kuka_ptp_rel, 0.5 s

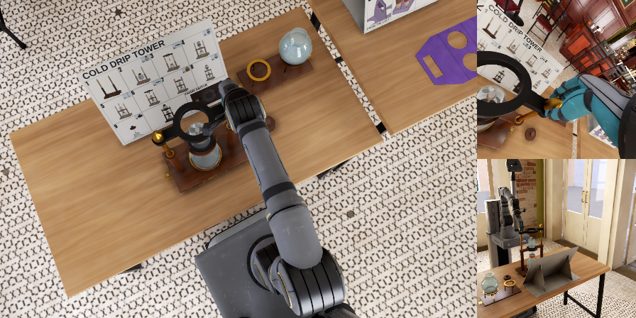R joints 1 -11 -9 117 -7 38 8, 449 -72 379, 0 0 -100, 96 -26 0, 18, tips 11 26 106, 19 57 105, 3 58 104. Torso joints 572. Base. Camera 136 74 1210, 21 -12 -97, -48 -88 0

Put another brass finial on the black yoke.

PTP_REL {A1 3.24, A2 13.66, A3 16.11, A4 -14.46, A5 -25.55, A6 32.99, A7 70.12}
GRIP(2.4)
SET_thumb({thumb_x 1.1, thumb_y 2.6, thumb_z -2.2})
SET_index({index_x -0.4, index_y -3.4, index_z -1.7})
SET_middle({middle_x -0.3, middle_y -2.7, middle_z -1.4})
